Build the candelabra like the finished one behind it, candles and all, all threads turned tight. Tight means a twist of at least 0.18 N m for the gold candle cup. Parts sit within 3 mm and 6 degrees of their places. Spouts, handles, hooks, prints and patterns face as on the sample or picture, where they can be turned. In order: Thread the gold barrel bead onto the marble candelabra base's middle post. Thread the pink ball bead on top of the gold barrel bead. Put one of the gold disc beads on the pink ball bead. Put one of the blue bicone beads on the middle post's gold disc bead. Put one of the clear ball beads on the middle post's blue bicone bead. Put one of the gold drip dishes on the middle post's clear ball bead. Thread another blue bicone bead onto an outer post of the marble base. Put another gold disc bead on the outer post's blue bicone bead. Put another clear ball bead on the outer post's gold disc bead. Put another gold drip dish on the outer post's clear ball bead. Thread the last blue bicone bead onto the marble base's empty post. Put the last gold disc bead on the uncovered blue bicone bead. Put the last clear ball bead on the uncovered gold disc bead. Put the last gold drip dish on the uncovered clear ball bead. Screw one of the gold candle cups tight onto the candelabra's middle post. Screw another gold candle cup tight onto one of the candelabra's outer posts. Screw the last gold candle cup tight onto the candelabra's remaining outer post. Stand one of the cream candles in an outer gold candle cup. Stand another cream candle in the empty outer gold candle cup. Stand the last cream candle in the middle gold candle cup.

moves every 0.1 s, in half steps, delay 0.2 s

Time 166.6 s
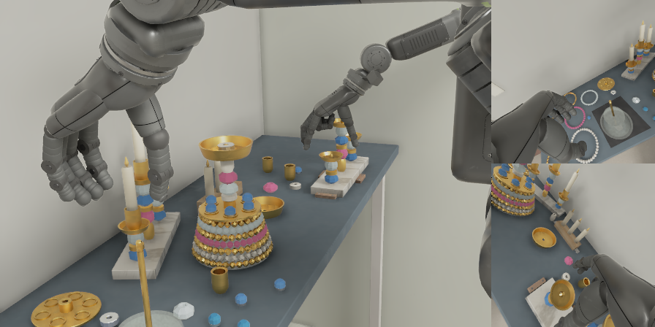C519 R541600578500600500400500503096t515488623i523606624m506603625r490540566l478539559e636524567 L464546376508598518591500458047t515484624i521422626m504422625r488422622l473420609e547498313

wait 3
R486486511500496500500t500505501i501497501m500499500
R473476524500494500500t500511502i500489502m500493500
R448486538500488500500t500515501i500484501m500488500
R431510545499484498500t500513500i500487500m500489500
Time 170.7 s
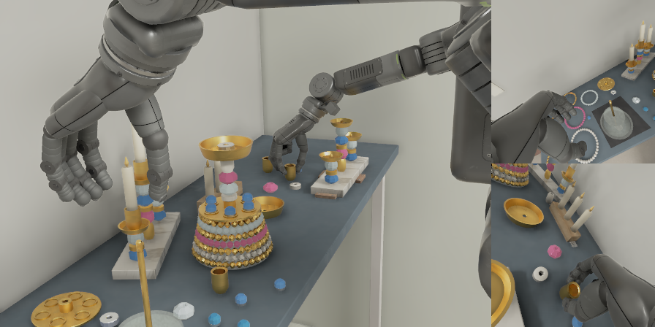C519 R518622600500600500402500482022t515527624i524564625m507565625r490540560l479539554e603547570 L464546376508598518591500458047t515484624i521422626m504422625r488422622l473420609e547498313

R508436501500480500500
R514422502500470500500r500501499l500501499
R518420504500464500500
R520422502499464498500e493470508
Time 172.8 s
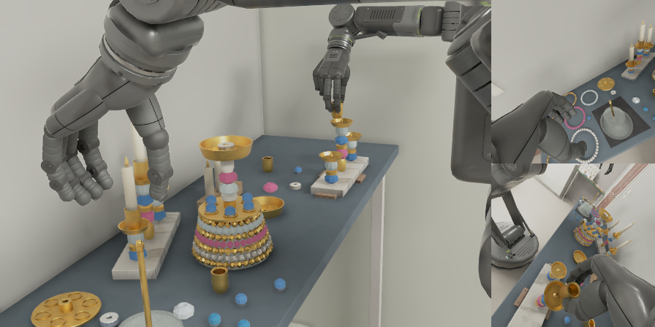C519 R548582598500600500452500413022t515527624i524564625m506564625r490542556l478542551e615532573 L464546376508598518591500458047t515484624i521422626m504422625r488422622l473420609e546498313

R516506501
R506508501
R499508498t500515496r500501499
R497508500
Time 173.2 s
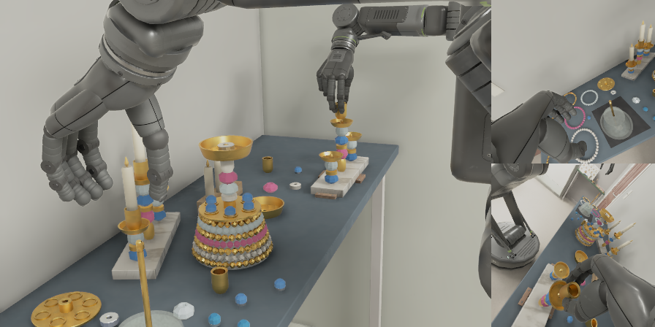C519 R551583598500600500451500413022t515527624i524564625m506564625r490542556l478542551e617532572 L464546376508598518591500458047t515484624i521422626m504422625r488422622l473420609e546498313

hold
hold
hold
R499500498
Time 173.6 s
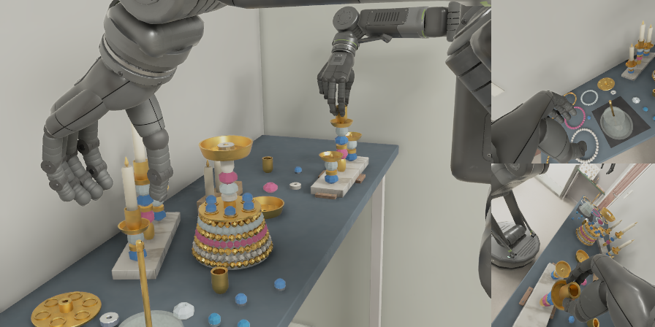C519 R551584598500600500451500413022t514528624i524564625m506565625r490543556l478542551e617532572 L464546376508598518591500458047t515484624i521422626m504422625r488422622l473420609e547498313

R497502500t502514496
R498504501
R498506501
hold
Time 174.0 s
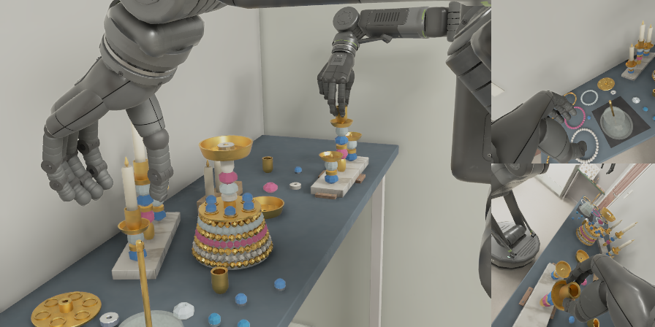C519 R551585598500600500451500413022t514527624i524564625m506564625r490543556l478542551e617532572 L464546376508598518591500458047t515484624i521422626m504422625r488422622l473420609e547498313

R498498501
hold
R497500500
hold
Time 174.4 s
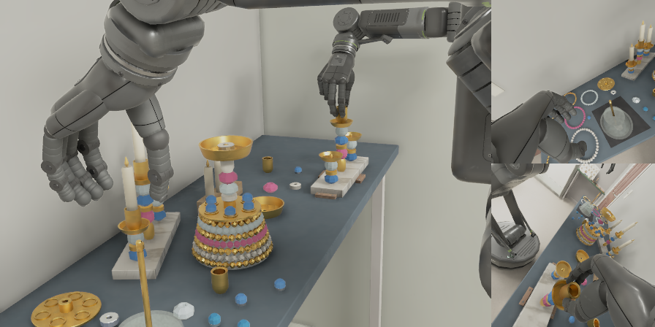C519 R551585598500600500451500413022t515527624i524564625m506564625r490543556l478542551e617532572 L464546376508598518591500458047t515484624i521422626m504422625r488422622l473420609e546498313

hold
hold
R497500500500524500500
R497500500500552500500t501519495i499490497m500492497
R500500500500582500500t501520494i499489497m500492497
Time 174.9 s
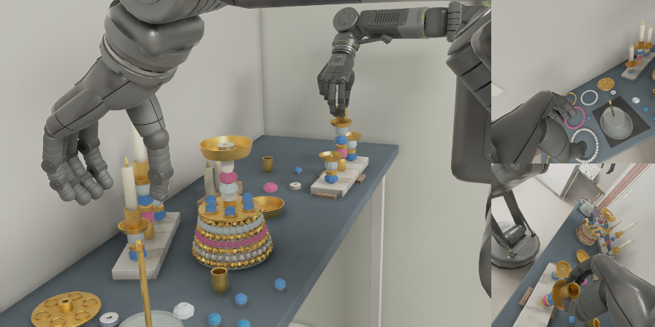C519 R551585598500600500450500413022t515527624i524564625m506564625r490543556l478542551e617532572 L464546376508598518591500458047t515484624i521422626m504422625r488422622l473420609e546498313

R500500500500604500500t501521494m500491497
R500500500500608500500
R500500500501600502500
R497500500501590502500
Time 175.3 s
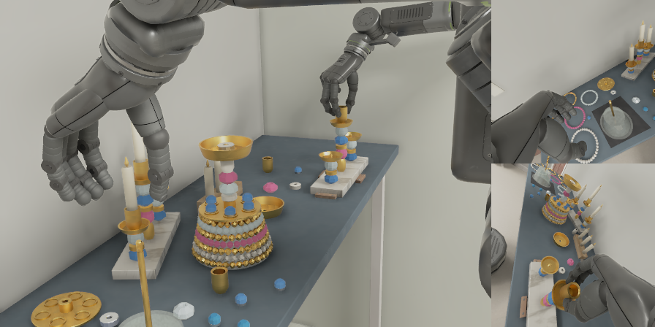C519 R551585597501600500409500458021t514528624i524563625m506564625r490543556l478542550e631526569 L464546376508598518591500458047t515484624i521422626m504422625r488422622l473420609e546498313

R497500500500578500500t504518495
R498500501500570500500t504517495i498490497
R498502501500566500500t504515496i498492497m500492497e514488492
R499502498502566499500
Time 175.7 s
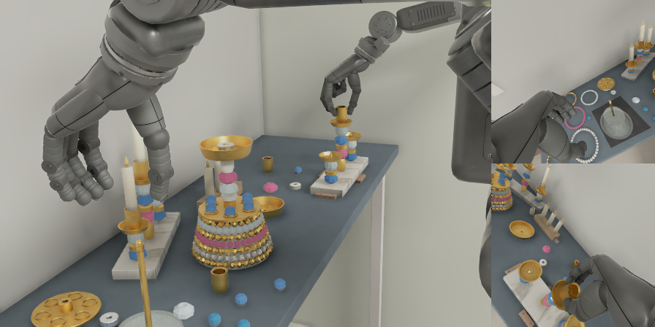C519 R551585597500600500402500518021t513528624i524563625m506564625r490543556l478542550e642517564 L464546376508598518591500458047t515484624i521422626m504422625r488422622l473420609e546498313

R499500498500568497500t503515496
R497500500500568497500t504517495i498491497
R497500502502574499500t504519495i498489497m500491496
R497500502502590499500t504520494m500490496
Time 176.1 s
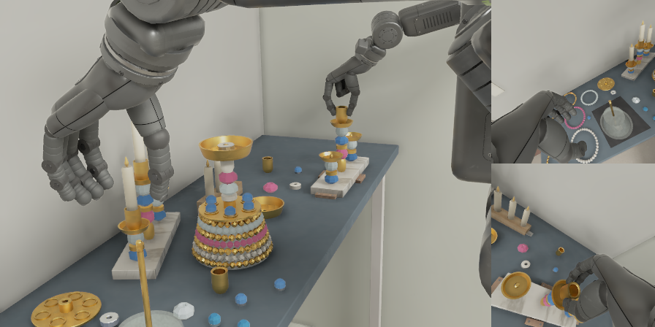C519 R551585597500600499421500561022t514527624i524564625m506564625r490543556l478542550e644515563 L464546376508598518591500458047t515484624i521422626m504422625r488422622l473420609e546498313

R497500502502602499500
R495500504502610499500
R495500504502616499500t503519495m499491497
R497500502500620497500
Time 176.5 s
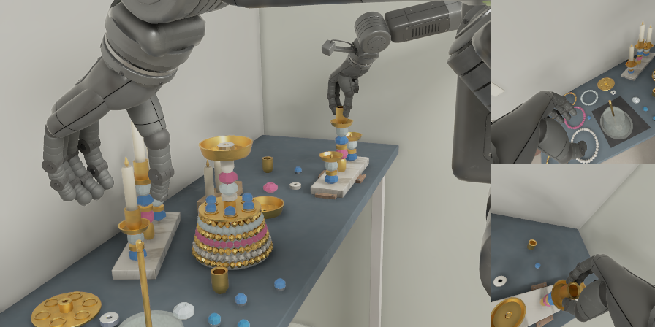C519 R551585597499600499474500597021t515527624i524564625m507564625r490543556l478542550e637521567 L464546376508598518591500458047t515484624i521422626m504422625r488422622l473420609e546498313

R497500502500610497500t503518495i498490497m500492497
R496500501500570497500
Rt503516495i499492497m500493497
R500500500t503515496m500493497
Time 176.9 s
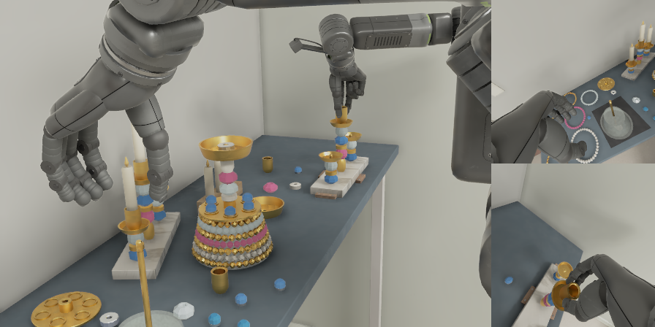C519 R551585598499600500549500587021t515527624i524563625m506564625r490543556l478542550e619535572 L464546376508598518591500458047t515484624i521422626m504422625r488422622l473420609e546498313

hold
Rt502511497i499494498m500495498
R498500501499498498500t500503500i499498500m500499500
R498500501500490500500t499500500i500501500m500501500
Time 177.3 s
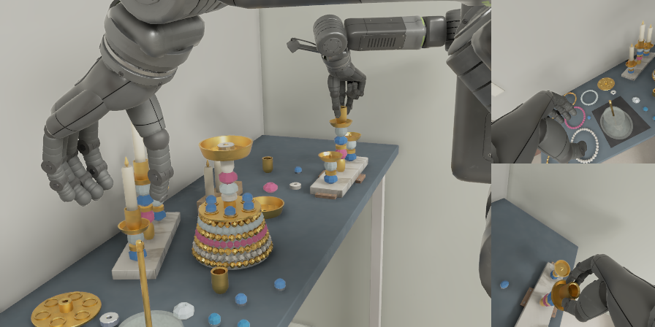C519 R551585597500600500553500585022t516527624i524564625m507564625r490543556l478542550e616537572 L464546376508598518591500458047t515484624i521422626m504422625r488422622l473420609e546498313

R498500501500470500500t499499500i500501500m500501500
R498500501500446500500t500498500i500502500m500502500
R498500501500416500500t500498500i500502500m500502500
R498500501500394500500t500495500i500506500m500507500r500499502l500499501
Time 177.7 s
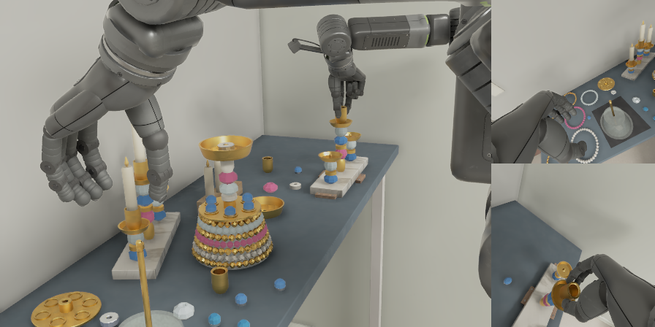C519 R551585597500600500541500591025t515525625i524565625m506566625r490543556l478542550e618536572 L464546376508598518591500458047t515484624i521422626m504422625r488422622l473420609e546498313

R500500500500382500500m500506500r500498504l500499503
R500498497500384500500t500498500m500504500r500498507l501498506
R499496498500396500500l501499504e558448473
R498498501498412501500
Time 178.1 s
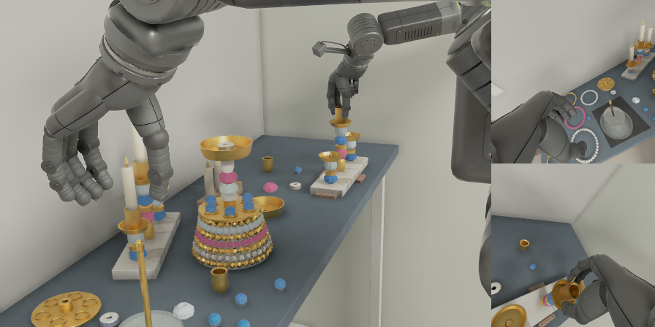C519 R551585597501600500467500594036t515521625i524571625m507572625r490541558l478541553e634524568 L464546376508598518591500458047t515484624i521422626m504422625r488422622l473420609e546498313

R497500502498422501500r500500502l500500502
R500500503498428501500r500500502
R500498503500432503500r500500502
R500498503501434502500r500500502l500500501
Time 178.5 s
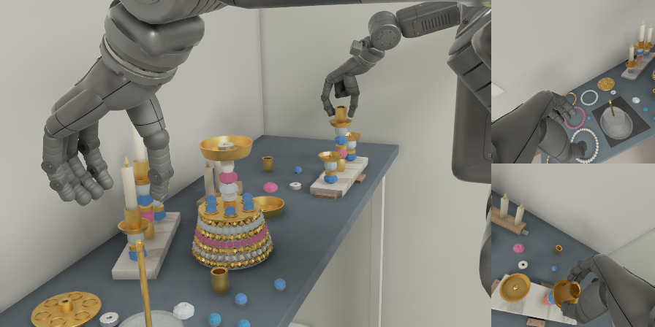C519 R551585597501600500418501557036t515521625i524572625m507572625r490541563l478540557e643516564 L464546376508598518591500458047t515484624i521422626m504422625r488422622l473420609e546498313

R498498501500432500500l500500501
R497500500500428500500
R496500498500424500500
R497500500500418500500l501499501
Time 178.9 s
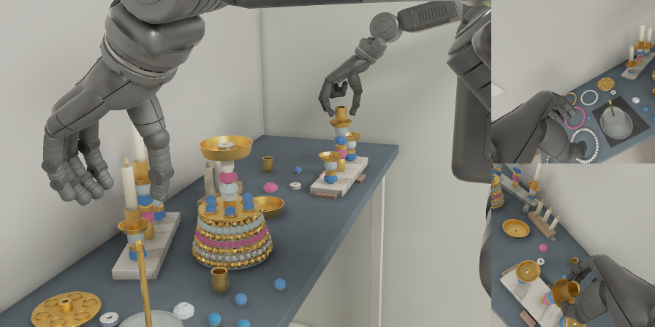C519 R551585597500600500401500513036t515521625i524572625m507572625r490540566l478540558e643517564 L464546376508598518591500458047t515484624i521422626m504422625r488422622l473420609e546498313

R497498500500402500500
R497498500500388500500
R497500500500380500500
R498500501500380500500e382550523
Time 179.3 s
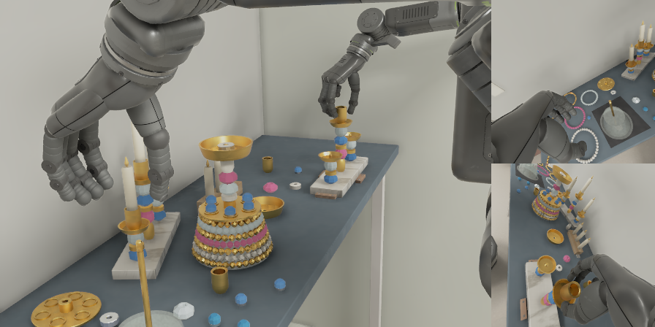C519 R551585597500600500413500451036t515521625i524572625m507572625r490540566l479539559e634524568 L464546376508598518591500458047t515484624i521422626m504422625r488422622l473420609e546498313

R498500501500380497500
R498498501500398497500
R499498498500442497500
R500498500
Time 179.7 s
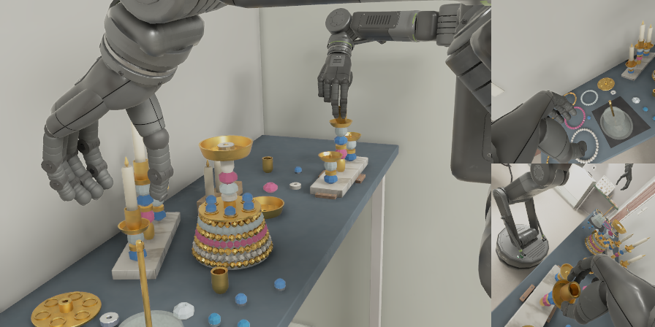C519 R551585597499600499478499402036t515521625i524572625m507572625r490540566l479539559e612535573 L464546376508598518591500458047t515484624i521422626m504422625r488422622l473420609e547498313

hold
hold
hold
R498500501502502499500t500503500i500498500m500498500
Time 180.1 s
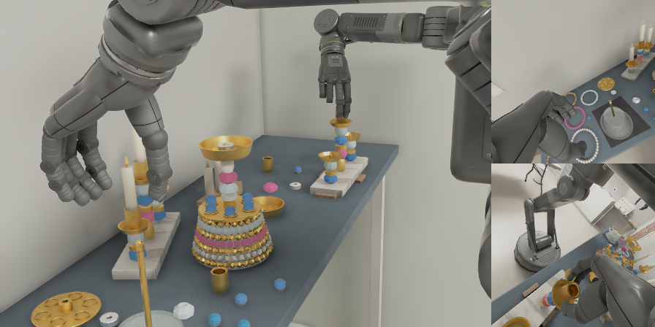C519 R551585597500600499494499400036t515521625i524572625m507572625r490540566l479539559e604536573 L464546376508598518591500458047t515484624i521422626m504422625r488422622l473420609e546498313

R500500500500504500500t500506500i500495500m500495500
R500500500500506500500i500495500m500495500
R500498500500510500500t500505500i500495500m500495500
R500498500500528500500t500501500i499499500m500499500
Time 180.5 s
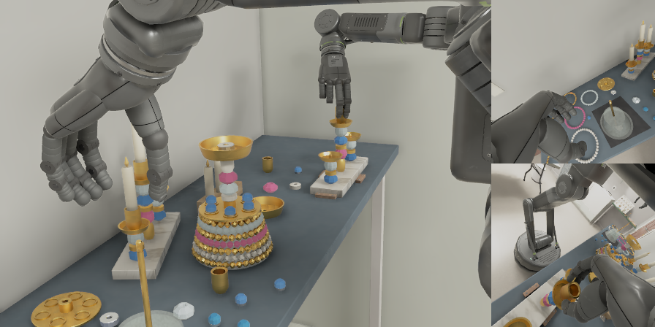C519 R551585597500600500492500400029t515525625i524568625m506569625r490540566l479539559e605536573 L464546376508598518591500458047t515484624i521422626m504422625r488422622l473420609e547498313

R500498500500552500500t501507498i499497499m500497499r500500499l500500499
R500500500500580500500t502515496i499494498m499494497r500500497l500500498
R500500500500604500500t502521493i499490497m499490496l501500497
R500498500500616500500r500500497
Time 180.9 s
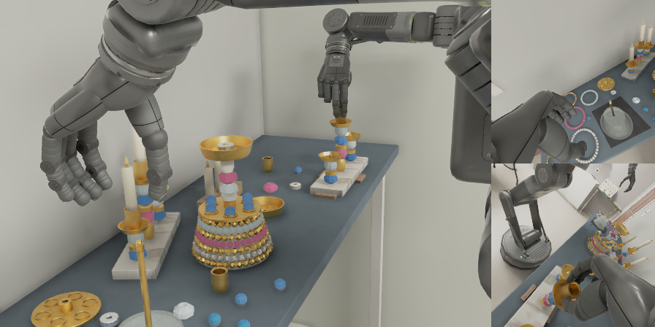C519 R551585598500600500466500406024t515528624i524566625m507567625r490540565l479539559e610535573 L464546376508598518591500458047t515484624i521422626m504422625r488422622l473420609e546498313

R499498498501616502500i498489497m500490497r500500497l501501498
R499498498501608502500l501500498
R497498500501600502500r500500497l500500498
R498498501500588500500m500490496l500500498e548462478
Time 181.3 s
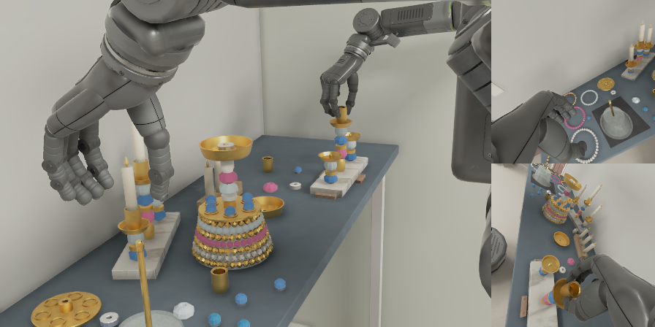C519 R551585597501600500409501459021t515529624i524565625m506566625r490540562l479540556e631527569 L464546376508598518591500458047t515484624i521422626m504422625r488422622l473420609e546498313

R498498501500576500500
R498498501501570502500t502519494r500501497l500501498
R498498501500566500500
R497498500500566500500
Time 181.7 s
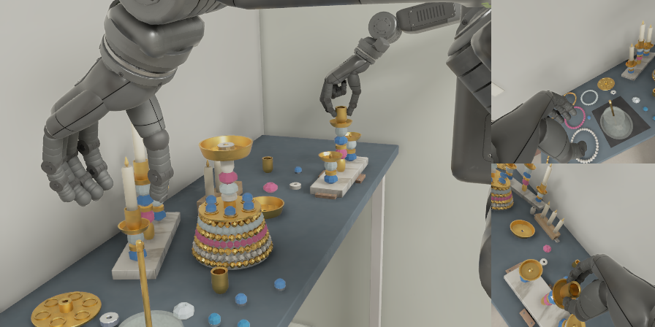C519 R551585597501600500402501518021t515529624i524565625m506566625r490540559l479540553e642518564 L464546376508598518591500458047t515484624i521422626m504422625r488422622l473420609e546498313

R497498500500568500500r500501499l500501499
R498498501500568500500
R497498502500574500500
R497498502500588500500r499501499
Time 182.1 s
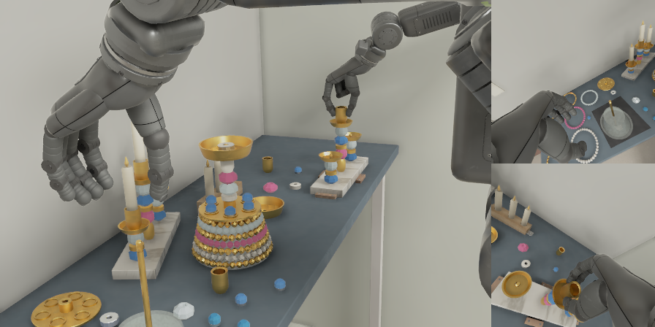C519 R551585597500600500420500561021t515529624i524565625m506566625r490541557l478541551e643515563 L464546376508598518591500458047t515484624i521422626m504422625r488422622l473420609e546498313

R497498502500600500500
R497498502500608500500
R497498502502614499500
R497498502502620499500
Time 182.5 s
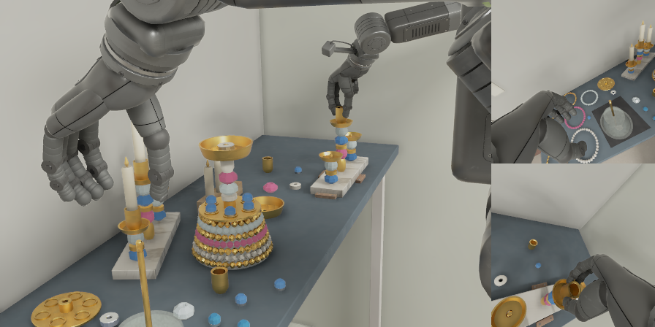C519 R551585597500600499472500596021t515529624i524565625m506566625r490542556l478541551e637521567 L464546376508598518591500458047t515484624i521422626m504422625r488422622l473420609e547498313

R498498501499614498500e397562517
R497498500499572498500
hold
hold
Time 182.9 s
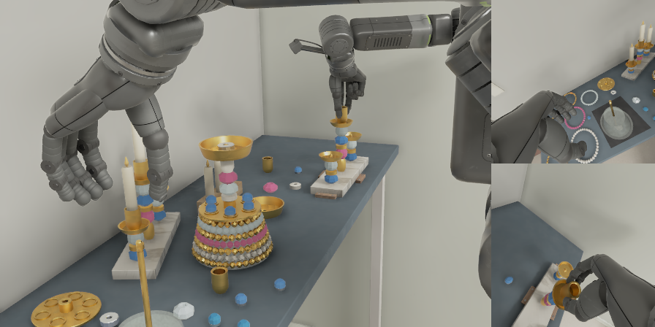C519 R551585598499600500549500587021t515529624i524565625m506566625r489542556l478541551e619536572 L464546376508598518591500458047t515484624i521422626m504422625r488422622l473420609e547498313

hold
hold
hold
R499496498
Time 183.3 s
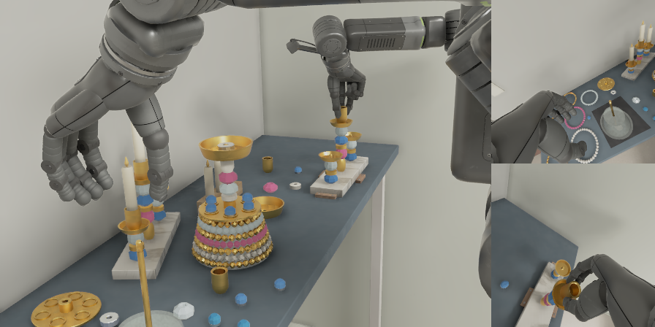C519 R551586598500600500553500585021t515529624i524565625m506566625r489542556l478541551e616537572 L464546376508598518591500458047t515484624i521422626m504422625r488422622l473420609e547498313

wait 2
Rt501510498i499495499m500495499
R499496498500494500500t500501500i500500501m500499500
R499496498500472500500t500499500i500501500m500501500
R499498498500448500500t500499499i500501499m500501499
R500498500500418500500t500498499i500502499m500502499
R500498500500394500500t500497500i500502500m500502500
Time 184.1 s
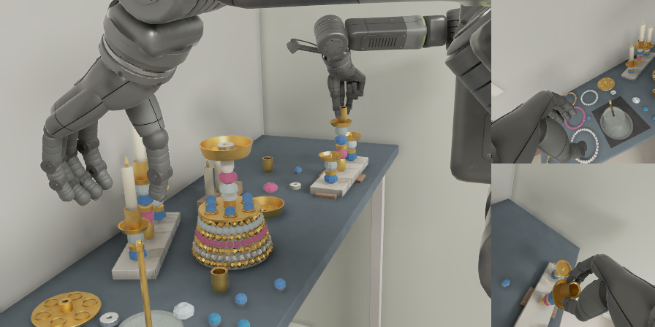C519 R551585597500600500546500589024t515528624i524567626m506567626r489542556l478541551e617536572 L464546376508598518591500458047t515484624i521422626m504422625r488422622l473420609e546498313

R500498500500384500500t500495500i500504500m500505500r500500503l500499502
R500500500498382501500m500503500r500499504l501498505
R501498502498398501500t500497500r501497504l500499504
R501498502498412501500i500501500r500499505
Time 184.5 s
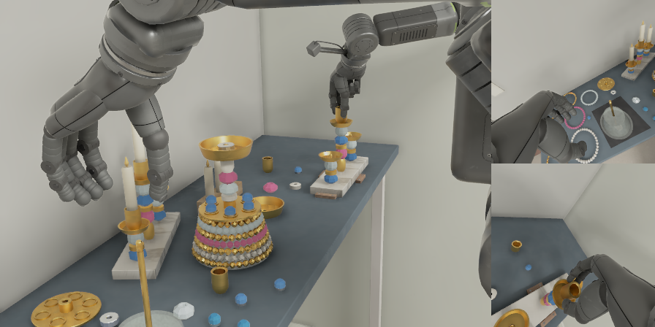C519 R551585597501600500479500598031t515524624i524569625m506570625r490542557l478541552e634525568 L464546376508598518591500458047t515484624i521422626m504422625r488422622l473420609e546498313

R498500501498420501500r500499505l500500502
R498500504498428501500
R498500504501432502500l501500502
R500498503501434502500r500500502
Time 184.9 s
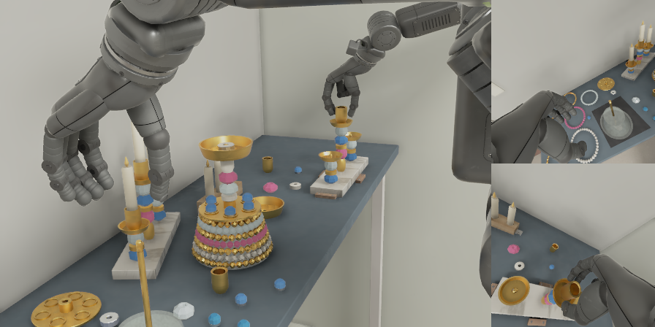C519 R551585597501600499423501563035t514522624i524572625m506572625r490540563l478540556e643515564 L464546376508598518591500458047t515484624i521422626m504422625r488422622l473420609e546498313

R500500500500432500500l500500502
R497500500500428500500l500500501
R497500500500426500500
R497498500500420500500l501499501
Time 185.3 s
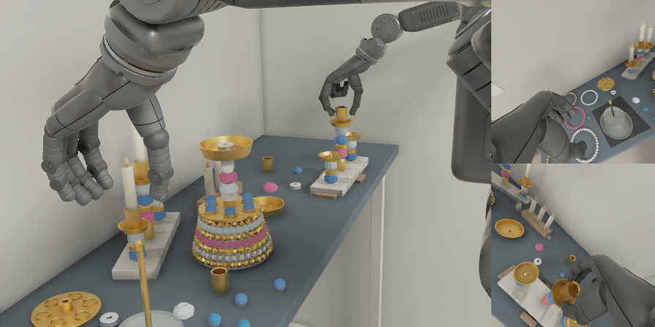C519 R551585598500600500402500520035t514521624i524572625m506572625r490540566l478540558e642515564 L464546376508598518591500458047t515484624i521422626m504422625r488422622l473420609e546498313

R497498500500404500500
R497500500500388500500
R497500500500380500500e396562530
R497500500499380498500
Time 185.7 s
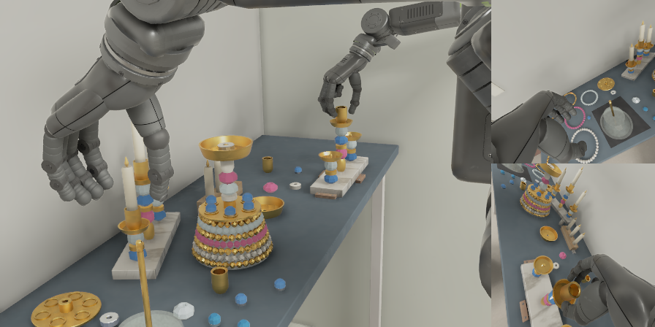C519 R551585598500600500407500463035t514521624i524572625m506572625r490540567l479539560e635524568 L464546376508598518591500458047t515484624i521422626m504422625r488422622l473420609e546498313

R497498500500382497500
R499500498500394497500
R500498500500436497500
R500498500500478497500
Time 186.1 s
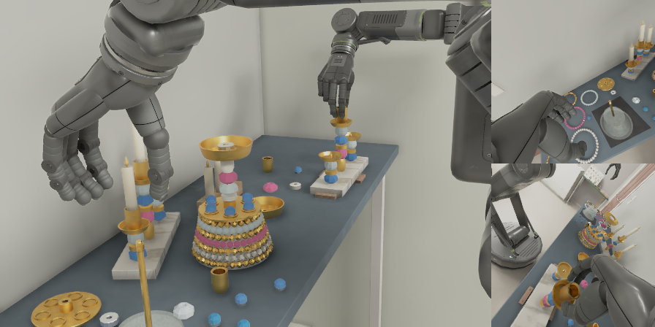C519 R551585597499600500466499406035t514521624i524572625m506572625r490540567l479539560e613535573 L464546376508598518591500458047t515484624i521422626m504422625r488422622l473420609e547498313

hold
R501500502502500499500
R501500502t501503500i500497500m500497500
R501500502502502499500t501508500i500496500m500496500
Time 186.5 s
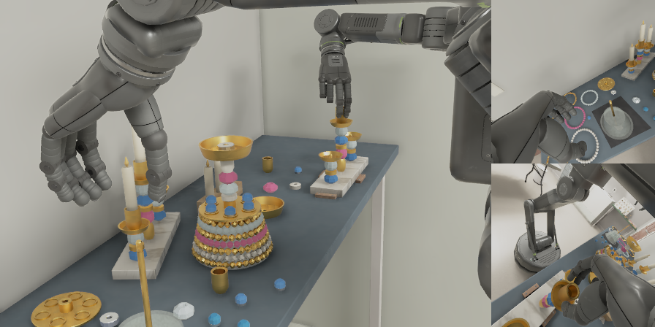C519 R551585597500600499494499400035t514521624i524572625m506572625r490540567l479539560e605536573 L464546376508598518591500458047t515484624i521422626m504422625r488422622l473420609e546498313

R501500502500506500500t500504500i500496500m500496500
R501500502500506500500t500503500i500496500m500496500
R501500502500512500500t500497500i500496500m500496500
R501498502500532500500t501500500i499500500m501500500
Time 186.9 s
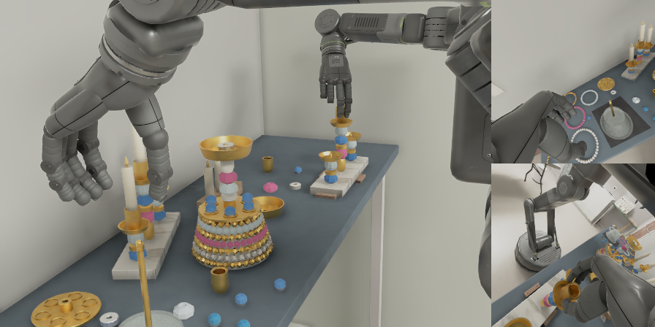C519 R551585598500600500493500400027t515526624i524568625m506568625r490540567l479539560e605536573 L464546376508598518591500458047t515484624i521422626m504422625r488422622l473420609e547498313

R501498502500558500500t501508498i499498499m500497498r500501498l500500499
R500500503502588499500t501516496i499494498m499493497r500500497l500500497
R498500501502608499500t502519494i499491497m499490496r500500497l501500497
R498498501501616502500r500500497
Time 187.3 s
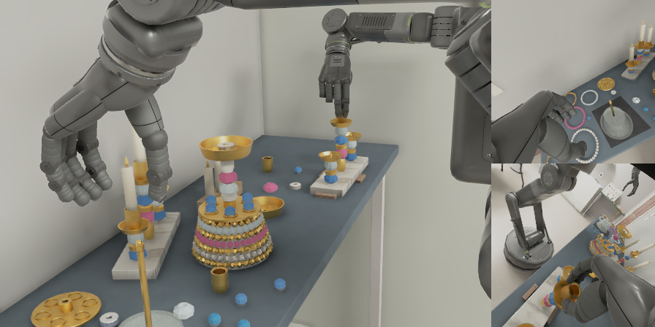C519 R552585598500600500471500404025t515527624i523566625m507568625r490540566l479539559e611536573 L464546376508598518591500458047t515484624i521422626m504422625r488422622l473420609e546498313

R498498501501616502500i499491498m500489497r500500497l501501497
R498498501501610502500t500516496r500500497
R498498501500600503500r500500497l500500498
R498500501501588502500t500517495r500500497l500500498e546458477
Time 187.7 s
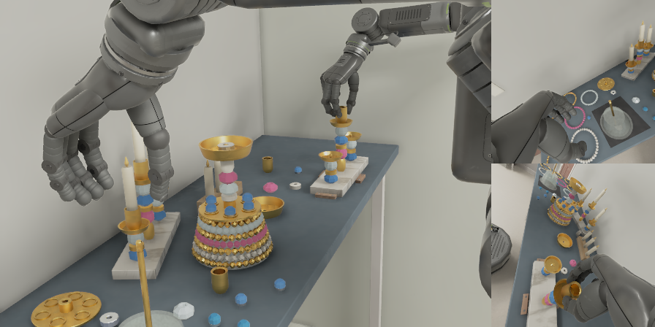C519 R552585598501600500412501453021t516530623i524565625m506567625r490540562l479539556e632526569 L464546376508598518591500458047t515484624i521422626m504422625r488422622l473420609e546498313

R500500503500576500500
R500500503500568500500
R500500503500566500500r500501498l500501499
R500500503502564499500
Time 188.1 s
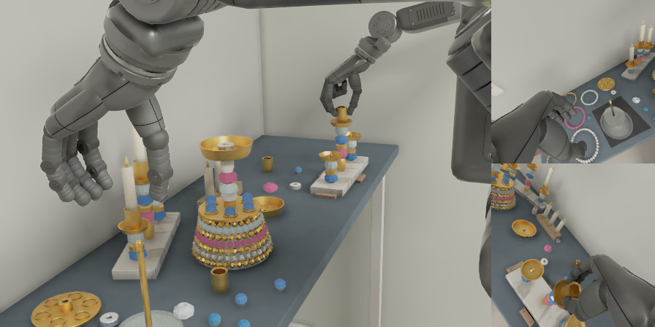C519 R551585598501600500401501516021t516530624i524565625m506567625r490540559l479540553e642517564 L464546376508598518591500458047t515484624i521422626m504422625r488422622l473420609e547498313

R500500503502566499500
R498500504500568500500r500501499l500501499
R498500504500574500500
R499500506500588500500t500513496i499493498m499491497r499501499
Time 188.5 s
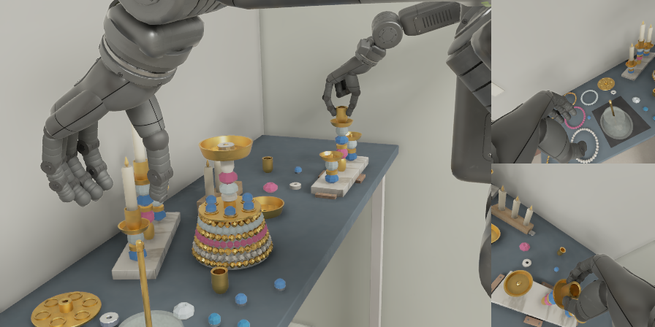C519 R551585597501600500419501558021t516530624i524565625m507567625r490541557l478541552e643514563 L464546376508598518591500458047t515484624i521422626m504422625r488422622l473420609e546498313

R499500506502600499500t500512497m500492497r499501499
R501500504502612499500t499515496m500491497r500502499
R501500504500616500500t499517494i498492497m500491496
R501500504500618500500t500518494r500501500
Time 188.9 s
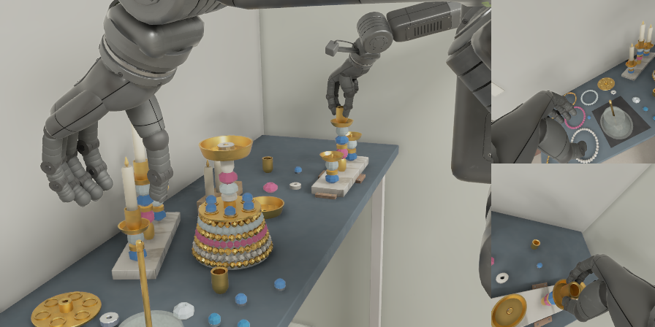C519 R551585598500600499467501594022t516529624i524565625m506566625r490542556l478542551e637521567 L464546376508598518591500458047t515484624i521422626m504422625r488422622l473420609e546498313

R501500502500604497500
R503498500500564497500t500519494e442532507
Rt500518495
R504498499t501517495i499494498
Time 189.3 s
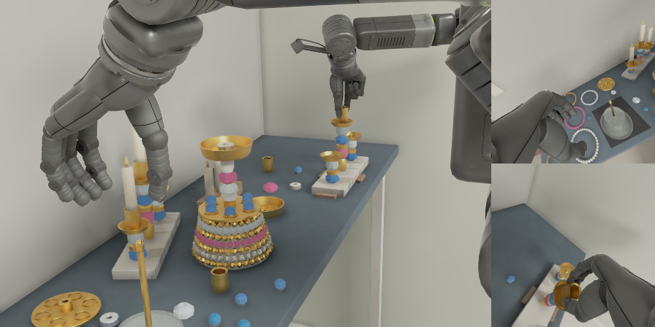C519 R551585598499600500545501589021t515528624i523563624m507566625r490543556l478542551e619537571 L464546376508598518591500458047t515484624i521422626m504422625r488422622l473420609e546498313

Rt501518494i499493498
hold
hold
hold
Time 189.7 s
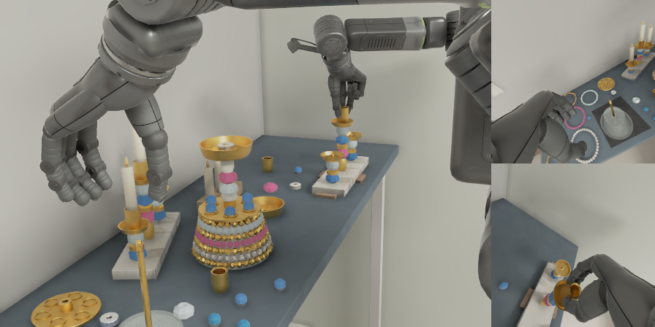C519 R551585598499600500554500584022t515528624i523564624m507566625r490543556l478542551e616538572 L464546376508598518591500458047t515484624i521422626m504422625r488422622l473420609e546498313

hold
Rt501510497i500496499m500495498
R498498501500492500500t500501500i500499500m500499500
R498498501500472500500t500499500i500501500m500501500
R500498500500448500500t500499500i500502500m500502500
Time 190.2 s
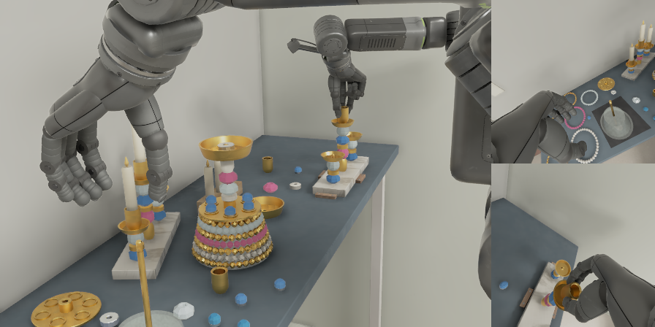C519 R551585598500600500553500585022t515528624i523564625m507566625r490543556l478542551e616538572 L464546376508598518591500458047t515484624i521422626m504422625r488422622l473420609e547498313

R503500500500418500500t500499500i500503500m500502500
R503500500500394500500t500498500i500503500m500503500
R503500498500382500500t499497500i500503500m500503500
R503500498500382500500
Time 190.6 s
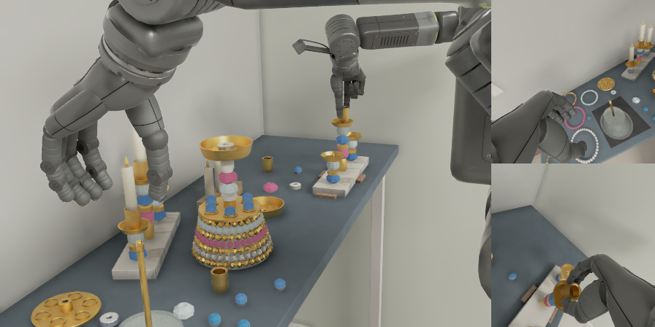C519 R551585598500600500522500598027t516526624i524566625m507568625r490543556l478542551e625533571 L464546376508598518591500458047t515484624i521422626m504422625r488422622l473420609e547498313

R502500499498396501500
R500498500498412501500i500502500r500500503l501498503
R499500498498422501500t500499500r500498506l501498505
R497498500498428501500i500502500m500501500r500499504
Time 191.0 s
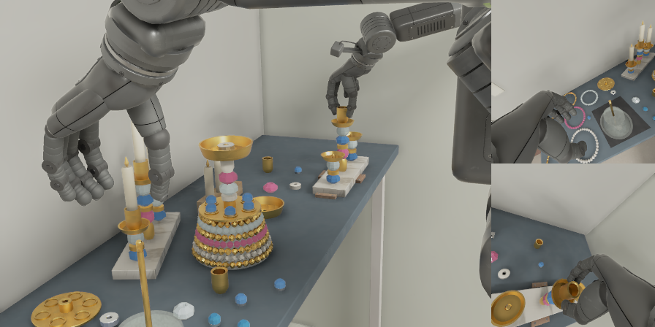C519 R552586598501600500444501583032t515523624i524569625m507571625r490543556l478542551e641517565 L464546376508598518591500458047t515484624i521422626m504422625r488422622l473420609e546498313

R498498501501434502500r500497504
R498498504501438502500r500498503l500500502
R500500503500438500500r500498503
R498500501500432500500r500500502l500500502
